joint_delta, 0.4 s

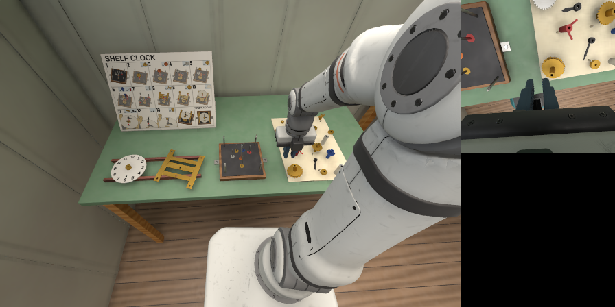R joints 6 0 135 -7 43 -1, 386 -53 112, 1 -8 -100, 0 -100 8, 14. Torso joints 410. Camera -2 150 625, 60 0 -80, 0 -100 0

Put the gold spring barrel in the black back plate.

R472524553300426696513
